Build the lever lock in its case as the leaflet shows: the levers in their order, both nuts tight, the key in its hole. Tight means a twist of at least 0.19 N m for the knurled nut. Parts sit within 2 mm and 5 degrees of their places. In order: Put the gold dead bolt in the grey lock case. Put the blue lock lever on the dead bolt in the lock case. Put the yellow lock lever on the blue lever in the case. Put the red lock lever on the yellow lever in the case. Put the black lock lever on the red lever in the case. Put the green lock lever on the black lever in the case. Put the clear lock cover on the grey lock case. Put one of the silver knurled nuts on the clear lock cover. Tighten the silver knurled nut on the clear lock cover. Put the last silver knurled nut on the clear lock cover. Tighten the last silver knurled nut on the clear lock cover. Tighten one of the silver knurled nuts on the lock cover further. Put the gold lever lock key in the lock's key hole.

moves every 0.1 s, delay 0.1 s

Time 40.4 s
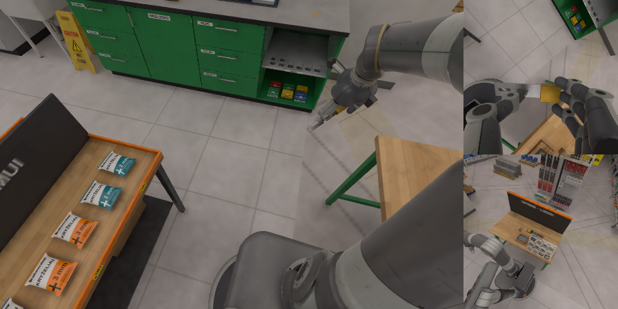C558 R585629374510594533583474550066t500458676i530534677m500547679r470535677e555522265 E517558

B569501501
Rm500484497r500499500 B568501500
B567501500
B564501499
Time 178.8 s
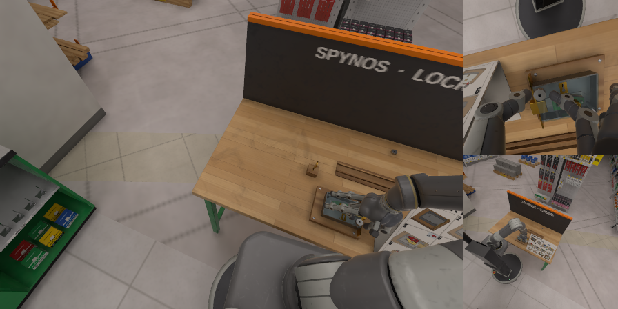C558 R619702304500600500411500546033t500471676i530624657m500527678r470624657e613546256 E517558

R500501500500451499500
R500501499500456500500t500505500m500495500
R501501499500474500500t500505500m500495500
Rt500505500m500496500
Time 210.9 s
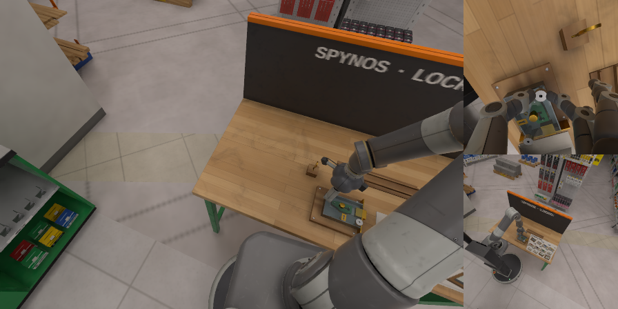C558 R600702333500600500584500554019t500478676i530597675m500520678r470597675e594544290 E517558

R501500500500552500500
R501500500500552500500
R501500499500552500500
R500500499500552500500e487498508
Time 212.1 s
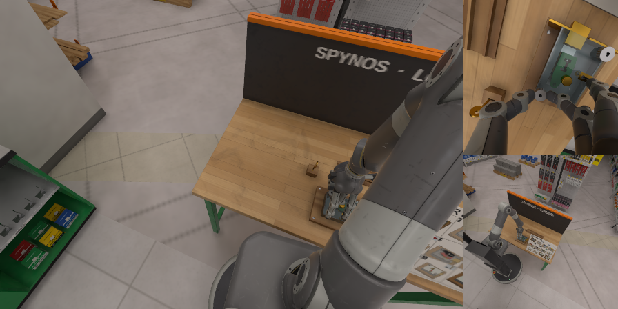C558 R600702332499600500479500402022t500476676i530595677m500521678r470594676e575542303 E517558

Rt500496500m500504500
R500500500500499500500t500495499i500515492m500505500r500515492
Ri500519489r500520489
Rt500498500i500519489r500523485
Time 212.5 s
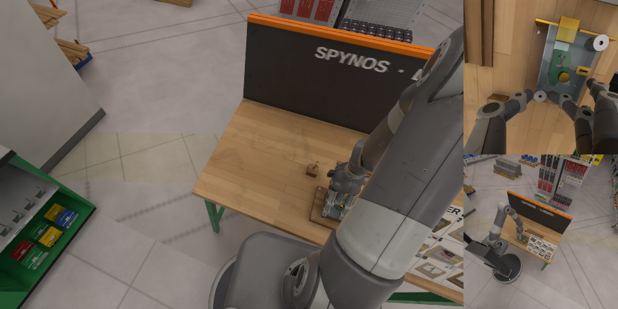C558 R600702332500600500476500403030t500472676i530602673m500525678r470602673e575542303 E517558

R500499500500495500500i500516489r500515489
R500499500500476500500i500511491r500510492e510499493
R500499500500457500500i500507494r500506495
R501500500500449500500i500505496
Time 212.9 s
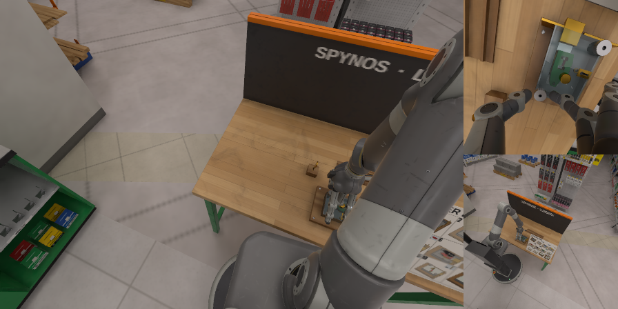C558 R600702332500600500501500400033t500470676i530620661m500527678r470622659e578542300 E517558

R500500500500447500500r500502498
R500500500500448500500
R500500500500449500500e518501488
R500500501500448500500
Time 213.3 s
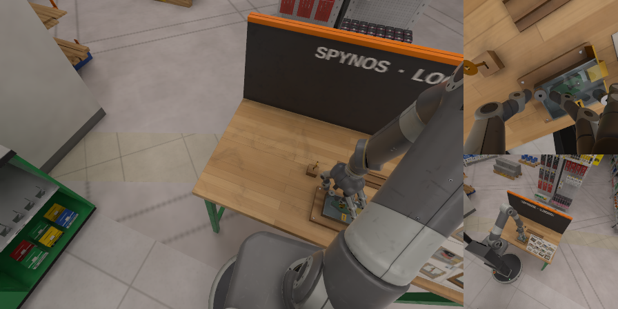C558 R600702332500600500573500432033t500470676i530625657m500527678r470624657e585542296 E517558

R501500501500448500500
R500500501500448500500
R500500500500449501500
R500500500500449501500
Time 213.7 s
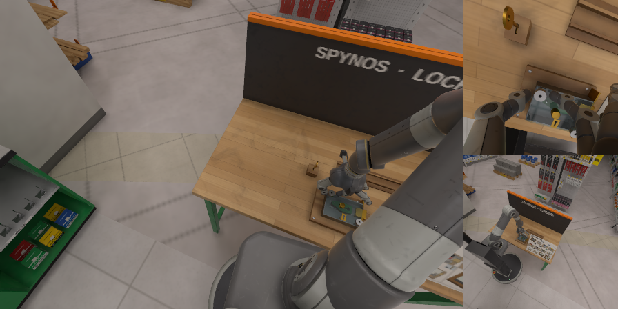C558 R600702333500600500600500506033t500470676i530625657m500527678r470624657e592543292 E517558

R500500500500448500500
R499500500500448500500e516504489
R499500500500449500500t500505500m500495500
R500501500500449500500
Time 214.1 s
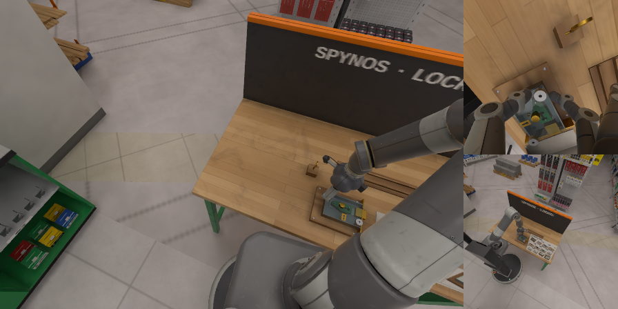C558 R600702333500600500565500576033t500471676i530625657m500527678r470624657e598545287 E517558

R500501500500454500500t500506500
R499501500500473500500t500505500m500495500e511504493
Rt500502500m500498500
Rt500504498i500497503m500495498r500498502
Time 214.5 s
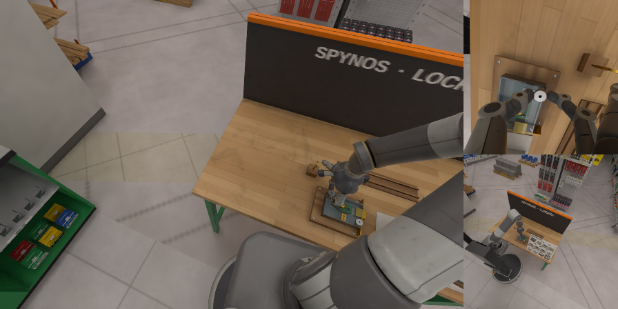C558 R600702333500600500516500599022t500476676i530625657m500521678r470624657e602547285 E517558

Rt500507497i500493506m500490496r500494505
R500500500500505500500t500509497i500493506m500487495r500493506
R501500500500524500500i500492506r500492506
R501499500500544500500t500509497i500492506m500487496r500492506
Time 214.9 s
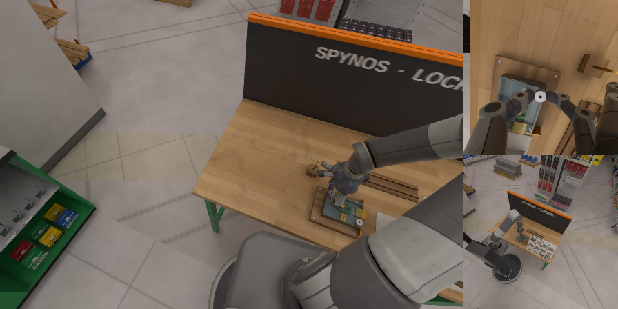C558 R600703333500600500524500597019t500477675i530619662m500520677r470619662e601546286 E517558

R501499500500552500500i500492506r500492506
R501499500500553500500i500492505r500492505
R501499500500552500500i500492505r500492505
R500499500500552500500i500492505m500487495r500492505
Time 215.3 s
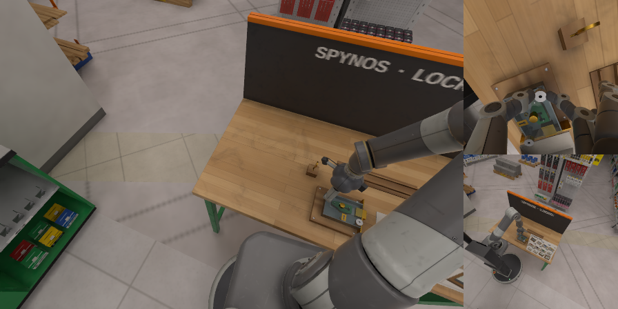C558 R600702333500600500586500551019t500477676i530608669m500519677r470609669e594544291 E517558

R500500499500552500500i500492504r500492505e488497507
R500500499500551500500i500494503r500492504
R500499499500551500500i500496502r500493503
R500499499500552500500i500495502r500495502
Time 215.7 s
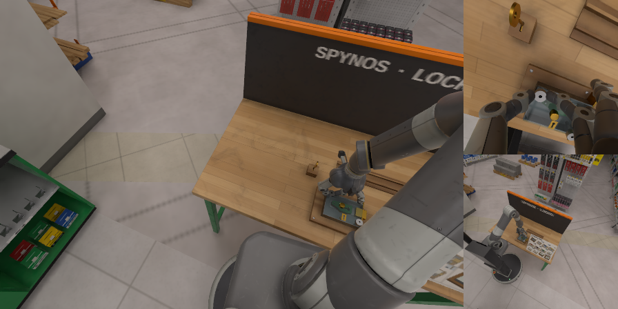C558 R600702333500600500597500474019t500477676i530600674m500519677r470599674e588543295 E517558

R500499499500552500500
R500499499500552500500
R499499499500552500500
R499499499500552500500t500506498m500491497e486499508
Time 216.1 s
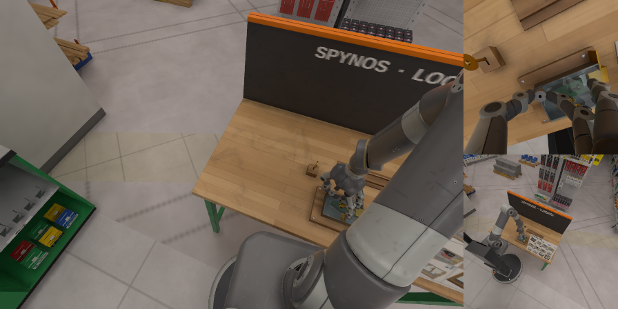C558 R600702332500600500548500412019t500477676i530595676m500519677r470596676e581542299 E517558

R499500499500551500500t500502499m500497499
R499500499500546500500t500499500m500501500
R499499500500527500500t500498500m500502500
R500499500500508500500t500497500m500503500
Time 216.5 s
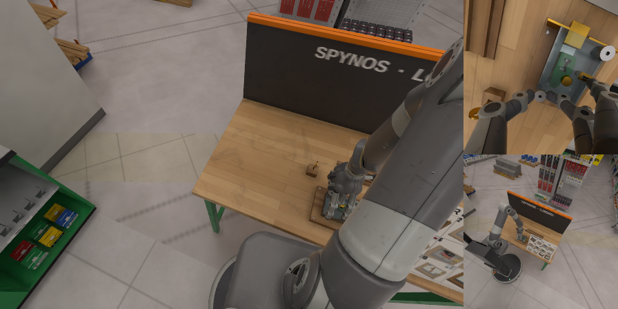C558 R600702332500600501478501402022t500476676i530595676m500521678r470596676e576542302 E517558

Rt500496500i500502499m500505500r500502499
Rt500496500i500515492m500505500r500514492
Ri500517491r500517491
R500500500500491500500i500516490r500516490
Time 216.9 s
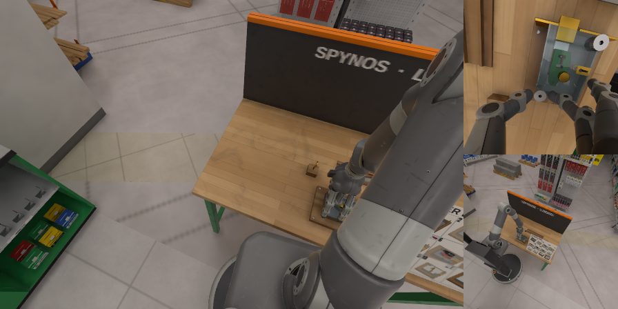C558 R600702332500600501476501403031t500472676i530603672m500526678r470603672e576542302 E517558

R500499500500471500500i500515489r500514490
R501499500500454499500i500513490r500512491e513499491
R500499500500449499500
R500500500500448500500r500505496
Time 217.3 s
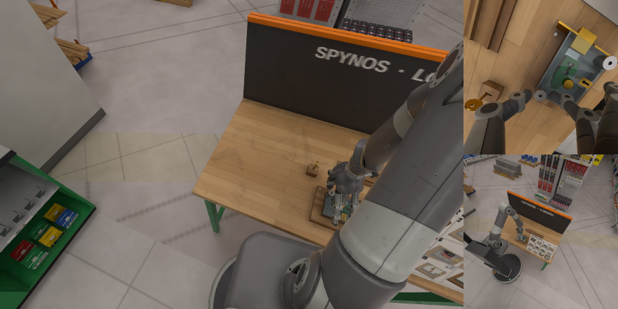C558 R600702332500600501526500403033t500471676i530622659m500527678r470622659e580542299 E517558

R500500500500448500500
R500500500500448500500i500501499
R500500500500448500500e518502489
R500500501500449500500
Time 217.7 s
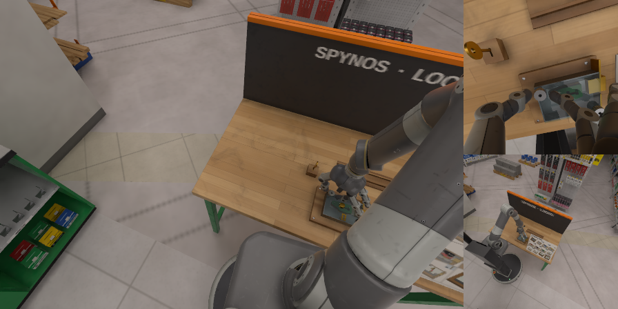C558 R600702332500600501588500452033t500471676i530624657m500527678r470625657e587542295 E517558

R500500501500449500500
R500500500500449500500
R500500500500448500500
R500500500500448500500e518505488
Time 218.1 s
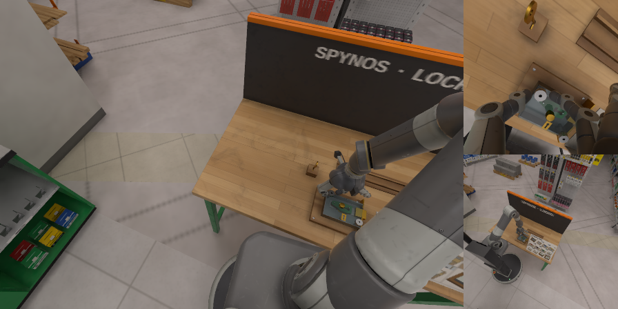C558 R600702333500600501596500529033t500471676i530624657m500527678r470625657e593543291 E517558

R500500500500449500500
R500500500500449500500t500505500m500496500
R499501500499448500500
R499501500499457500500t500505500m500496500
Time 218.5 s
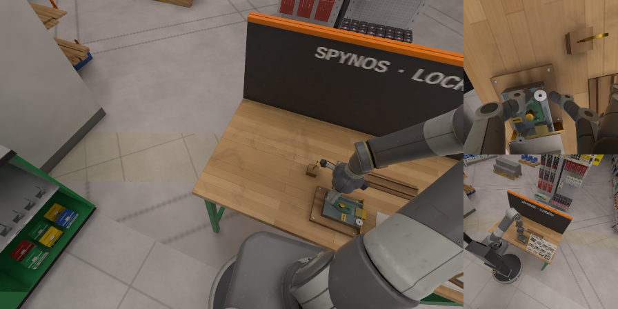C558 R600702333500600501545499589029t500473676i530625657m500525678r470625657e600546286 E517558

R500501500500478500500t500505500m500496500
R500500500500494500500t500505500m500496500
Rt500501500m500500501
Rt500503498i500498502m500495498r500499501
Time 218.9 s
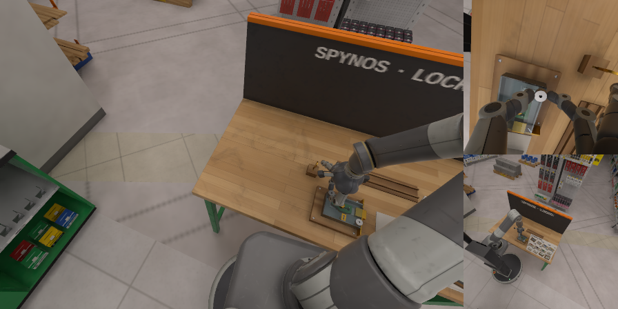C558 R600702333500600500516500599021t500477676i530625657m500521678r470625657e602546285 E517558

R500500501500509500500t500507497i500493506m500489496r500495504
R501500501500529500500t500509496i500493506m500486494r500492507e495498504
R501500500500546500500t500509497i500492506m500488495r500493506
R500499500500552500500t500510497i500492506m500487496r500492506
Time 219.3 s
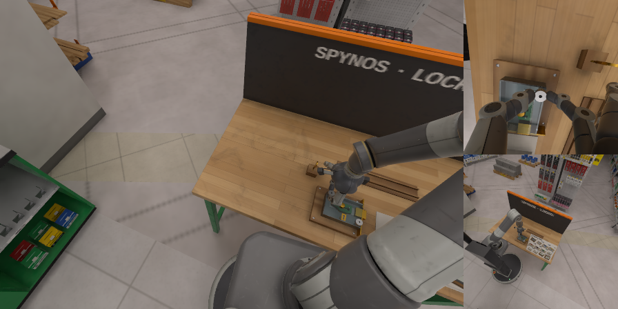C558 R600702333500600500544500590019t500477675i530619662m500520677r470619662e599546287 E517558

R501499500500553500500i500492506r500491506
R501500500500553500500i500492505r500493505
R501499500500552500500i500492505r500492505
R500499499500551500500i500492505r500492505e486496508
